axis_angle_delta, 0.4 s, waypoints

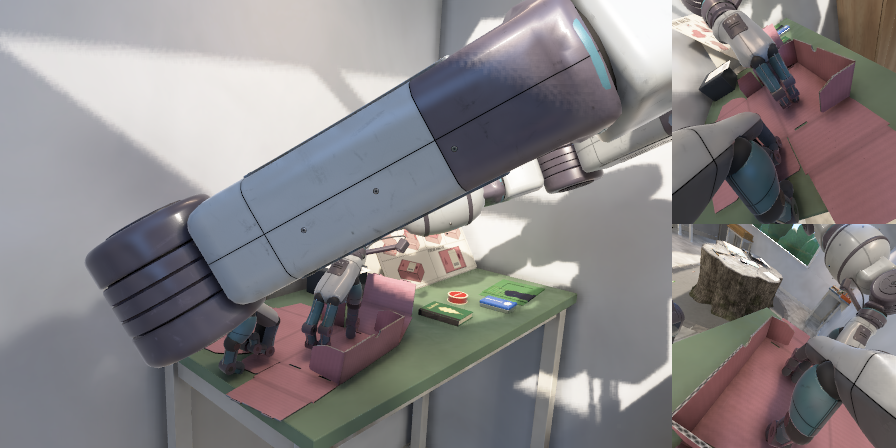R 623 -32 822, 0 0 -100, -18 98 0, 80, tips 22 8 153, 30 110 154, 6 107 154. L 675 143 794, -3 17 -99, -15 97 17, 4, tips 24 -27 133, 30 -52 80, 8 -50 80. Base. Camera -67 669 1267, 69 -69 -21, -70 -71 3

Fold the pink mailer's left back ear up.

right position: 0.0 -0.4 -1.8; rotation: -0.99 -0.10 -0.11 2.2; gripper: 8.3; thumb: 0.0 -0.2 0.0; index: 0.0 -0.1 0.0; middle: 0.0 0.3 0.1
left position: 0.3 -1.8 -0.4; rotation: -0.79 0.61 0.06 0.2; gripper: 0.4; thumb: 0.0 -0.1 0.0; index: 0.0 0.0 0.0; middle: 0.0 0.0 0.0
base: 0.0 0.0 0.0
